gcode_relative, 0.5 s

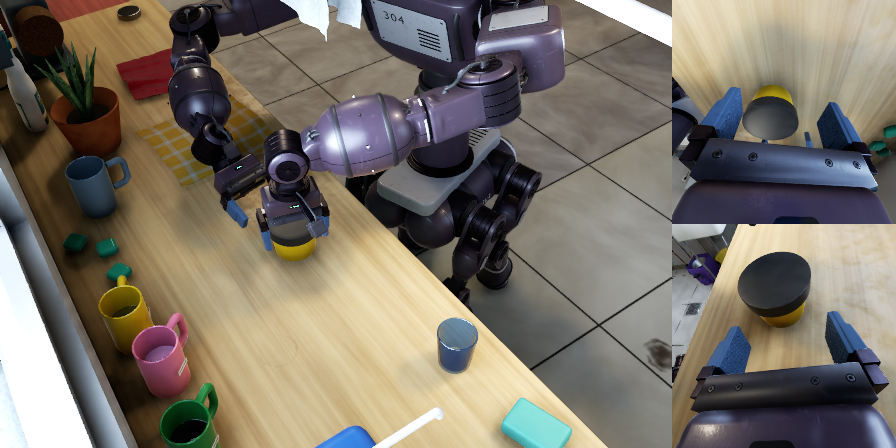R 735 3 59, 15 90 -40, 99 -17 -1, 94. L 789 139 110, 1 0 -100, 83 -56 1, 94. Camera 1387 756 966, -54 -47 -70, -62 79 -5

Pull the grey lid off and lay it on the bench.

T1 G91 G1 X-0.8 Y19.3 Z-20.3
T2 G91 G1 X-14.0 Y-6.0 Z-3.8
